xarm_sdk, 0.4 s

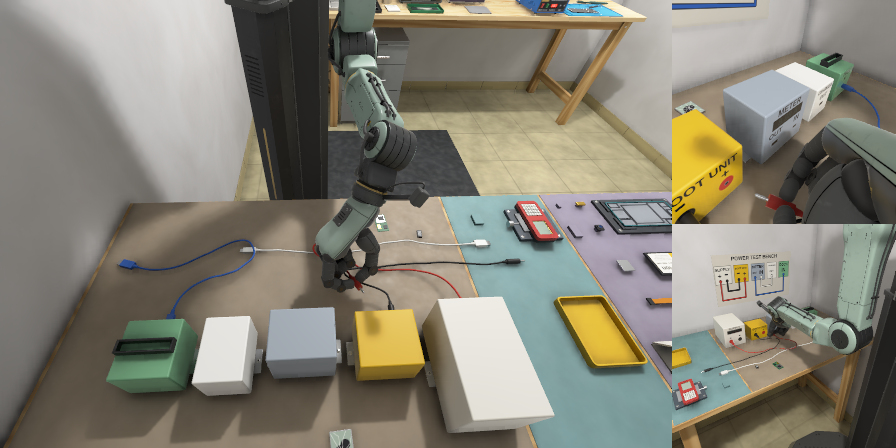R 335 -398 42, 39 -15 -91, -56 -82 -11, 0, tips 22 43 128, 25 67 131, 8 54 75, -14 52 67. Base. Camera 453 -672 564, -33 56 -76, 84 54 3
arm.set_servo_cartesian([335.5, -397.9, 41.9, -173.1, -23.9, -37.0])
arm.set_gripper_position(0)
arm.move_thumb(21.7, 43.4, 128.2)
arm.move_index(25.3, 67.2, 130.6)
arm.move_middle(8.1, 54.0, 75.4)
arm.move_ring(-13.5, 51.5, 67.1)
base.move(0.0, 0.0, 0.0)

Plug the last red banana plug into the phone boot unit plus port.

arm.set_servo_cartesian([339.6, -403.9, 27.4, -172.2, -25.4, -30.2])
arm.set_gripper_position(4)
arm.move_thumb(23.3, 51.4, 124.7)
arm.move_index(26.5, 60.0, 126.6)
arm.move_middle(8.1, 54.0, 75.8)
arm.move_ring(-13.6, 51.6, 67.1)
base.move(0.0, 0.2, 0.0)
